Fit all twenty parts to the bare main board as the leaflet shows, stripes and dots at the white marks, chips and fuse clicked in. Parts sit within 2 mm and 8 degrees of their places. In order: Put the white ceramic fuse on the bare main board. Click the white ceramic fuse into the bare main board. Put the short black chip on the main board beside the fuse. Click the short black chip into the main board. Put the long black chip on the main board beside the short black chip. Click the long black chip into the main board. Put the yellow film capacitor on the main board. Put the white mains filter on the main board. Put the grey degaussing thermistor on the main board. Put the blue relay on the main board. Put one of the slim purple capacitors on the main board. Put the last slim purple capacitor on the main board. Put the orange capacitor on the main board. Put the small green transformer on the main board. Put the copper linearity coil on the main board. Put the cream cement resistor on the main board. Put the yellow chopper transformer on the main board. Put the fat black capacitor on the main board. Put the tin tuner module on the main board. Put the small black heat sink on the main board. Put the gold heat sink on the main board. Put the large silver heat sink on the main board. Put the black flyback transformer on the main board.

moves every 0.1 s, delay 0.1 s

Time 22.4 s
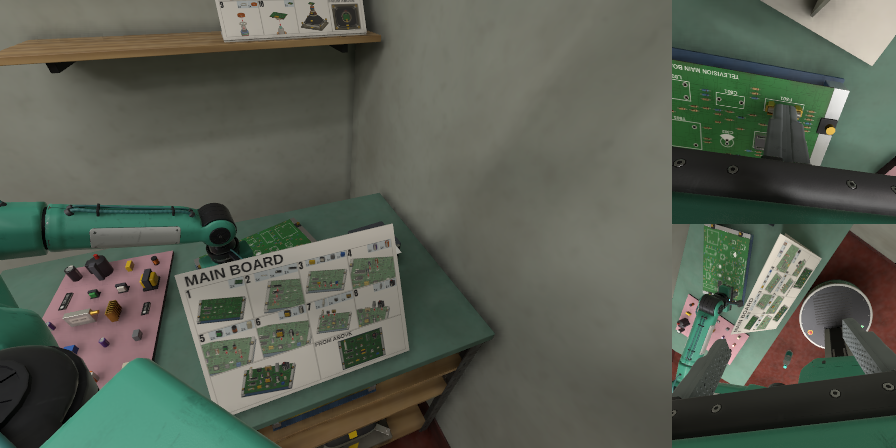C541 R532492323486598515586519453110e588481247 L438656360500600500420499440000e367567312

L500483498
L500489499
hold
L501499499
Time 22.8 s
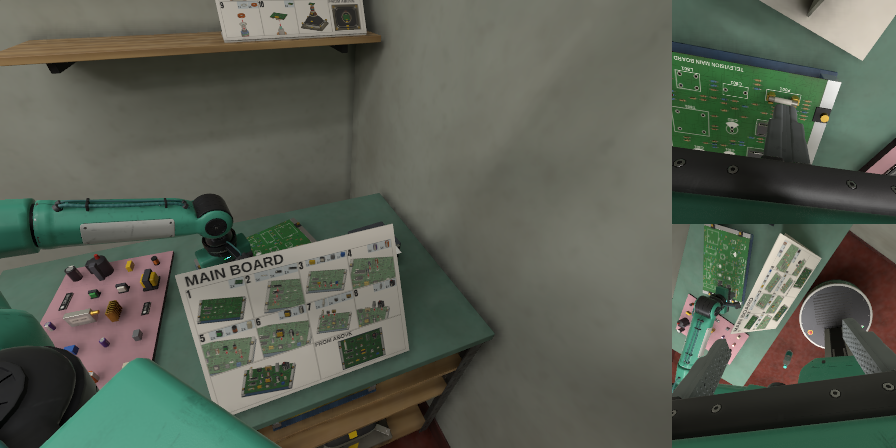C540 R532492322486598515586519453110e588481247 L438650360500600500420500440000e366567311

hold
hold
hold
L500505499
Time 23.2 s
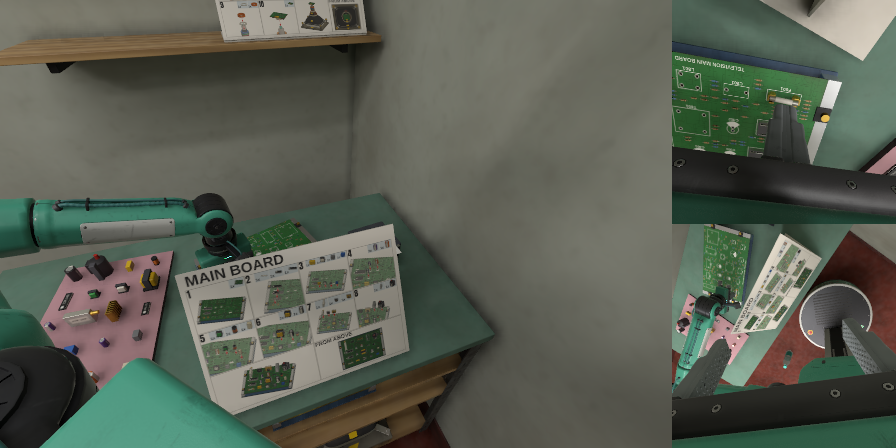C540 R532492322486598515586519453110e588481247 L438650360500600500420500440000e366567311

L500511499
L500514499
L500512499
L501508499
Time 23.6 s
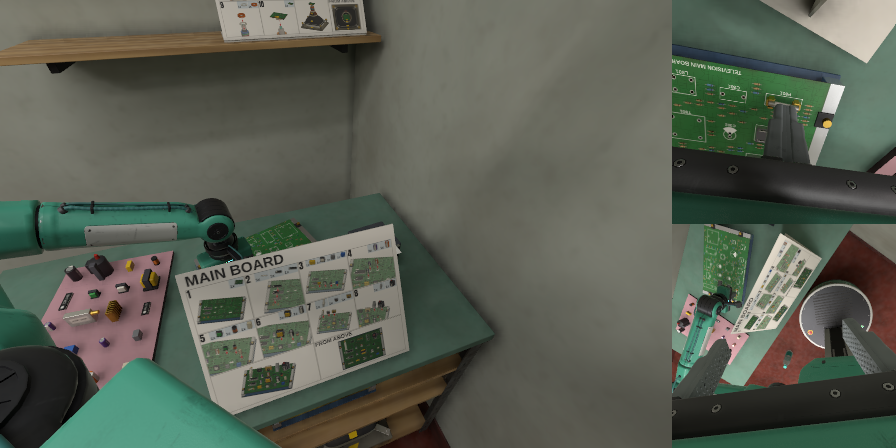C540 R532492322486598515586519453110e588481247 L438655360500600500420500440000e367568313

L501505498
L500503498
L500503498
L500503499
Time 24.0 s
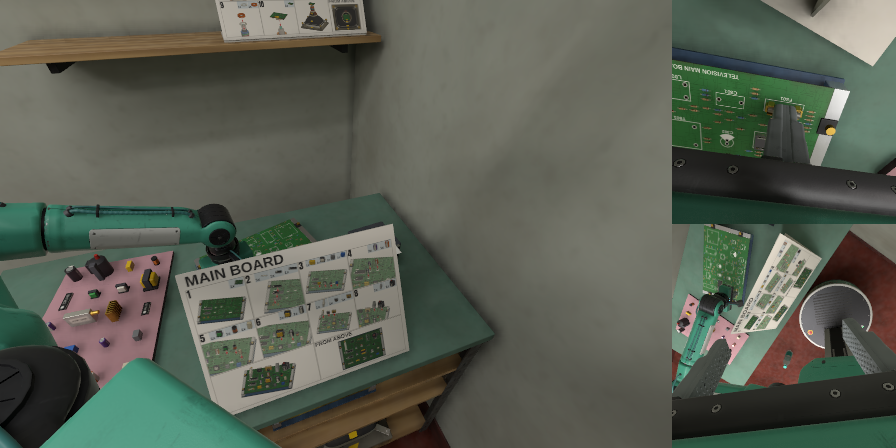C540 R532492322486598515586519453110e588481247 L438657361500600500420500440000e367568313

L501503499
hold
L502504500
L502505500
L502506500
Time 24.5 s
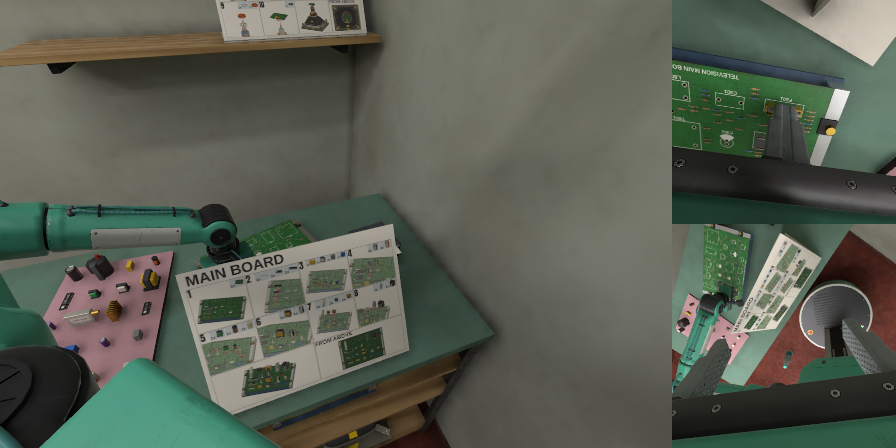C540 R532492323486598515586519453110e588481248 L438657361499600500420499440000e368568314

L501507499
hold
L501508499
hold
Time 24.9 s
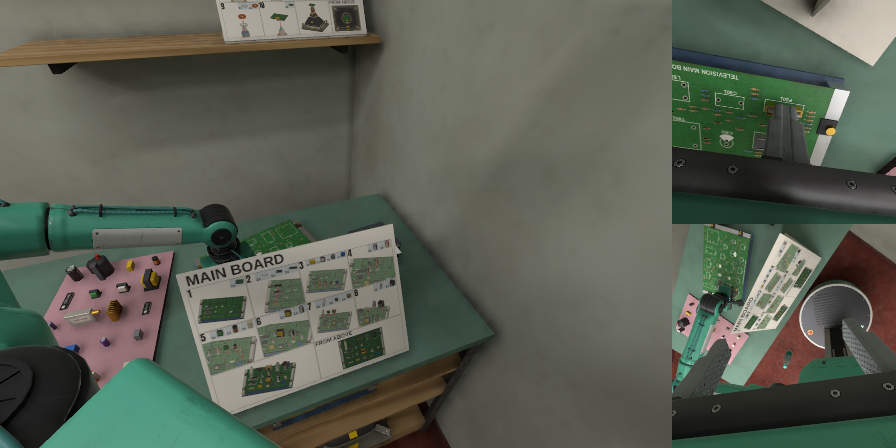C540 R532492323486598515586519453110e588481248 L438657361499600500420499440000e368568315

hold
hold
L500500499
L499494498
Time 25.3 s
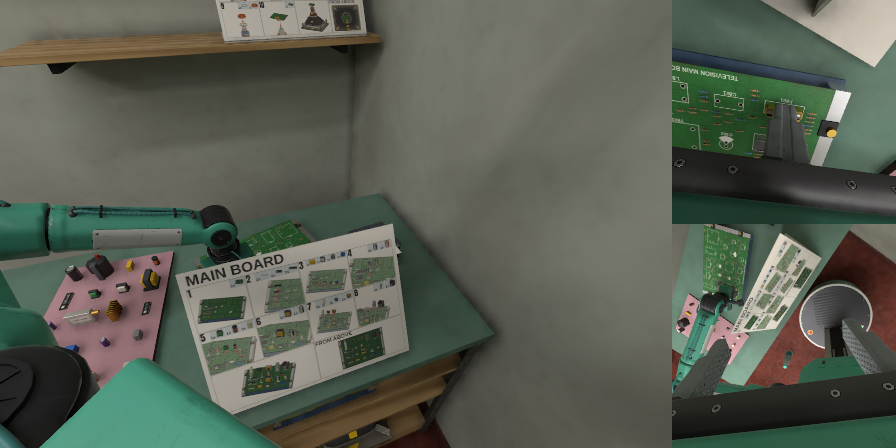C540 R532492323486598515586519453110e588481248 L438658361499600500420500440000e367568314

L496487498
L490481497500499500540
L477479495500497500540
L464481494501491500540
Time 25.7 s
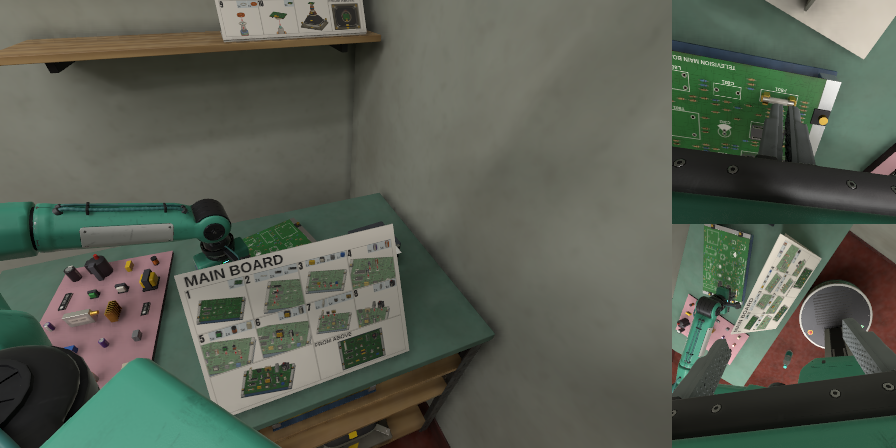C540 R532492322486598515586519453110e588481247 L431651359500600500422500438037e363566308

L459487493501477500524
L457492493500464500500
L451496493500458500500
L444497492500456500500e484494461
